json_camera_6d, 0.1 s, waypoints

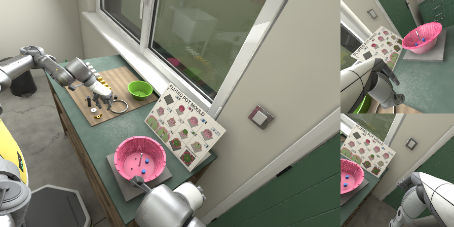R 17 265 513, -22 68 70, 77 -32 56, 104, tips 9 -10 133, 25 112 135, 6 113 135, -11 113 131. L -351 -32 947, -18 68 71, -98 -20 -7, 14, tips 15 -29 134, 16 -71 136, 7 -47 80, -11 -43 71. Base. Camera 867, 22 -68 -70
{"right": {"position": [0.017, 0.265, 0.513], "rotation": [-0.602, -0.656, 0.455, 0.767, -0.319, 0.556], "gripper": 0.104, "thumb": [0.009, -0.010, 0.133], "index": [0.025, 0.112, 0.135], "middle": [0.006, 0.113, 0.135], "ring": [-0.011, 0.113, 0.131]}, "left": {"position": [-0.351, -0.032, 0.947], "rotation": [-0.095, 0.709, -0.699, -0.978, -0.196, -0.065], "gripper": 0.014, "thumb": [0.015, -0.029, 0.134], "index": [0.016, -0.071, 0.136], "middle": [0.007, -0.047, 0.080], "ring": [-0.011, -0.043, 0.071]}, "base": [0.000, 0.000, 0.000]}

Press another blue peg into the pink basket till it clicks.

{"right": {"position": [0.016, 0.264, 0.513], "rotation": [-0.603, -0.655, 0.456, 0.768, -0.320, 0.555], "gripper": 0.104, "thumb": [0.009, -0.010, 0.133], "index": [0.025, 0.112, 0.135], "middle": [0.007, 0.113, 0.135], "ring": [-0.011, 0.113, 0.131]}, "left": {"position": [-0.420, -0.083, 1.000], "rotation": [-0.094, 0.713, -0.695, -0.977, -0.199, -0.073], "gripper": 0.013, "thumb": [0.015, -0.030, 0.134], "index": [0.016, -0.071, 0.136], "middle": [0.007, -0.047, 0.080], "ring": [-0.011, -0.043, 0.071]}, "base": [0.001, 0.000, 0.001]}
